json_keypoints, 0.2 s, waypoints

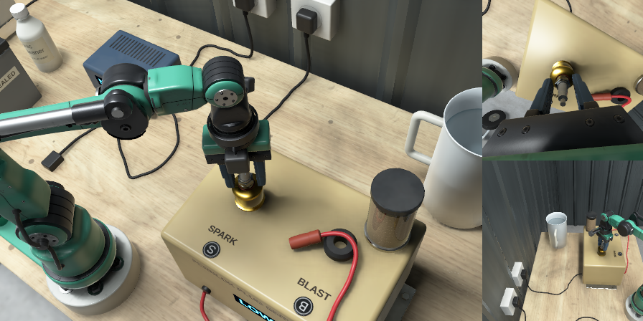R 181 -209 1127, 0 0 -100, 57 -82 1, 29. Camera -75 -465 1679, 41 41 -82, 57 -81 -12
{"arm": {"points": [180.2, -209.0, 1247.1, 166.6, -189.2, 1127.0, 194.9, -229.7, 1127.3]}}

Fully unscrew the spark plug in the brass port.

{"arm": {"points": [180.5, -209.2, 1247.1, 177.2, -184.8, 1127.1, 184.4, -233.7, 1127.1]}}
